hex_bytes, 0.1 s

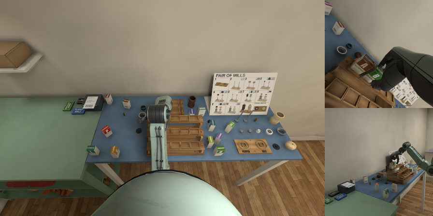R 17 632 491, 25 95 18, -3 -18 98, 31, tips 19 22 149, 19 91 150, 8 53 89, -13 48 79. Base. Head 5 50. Camera 837, 0 77 64, 100 0 0

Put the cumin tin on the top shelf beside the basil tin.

7F58087D8800800800BB4800800800800800800800800800800800800800800800800800
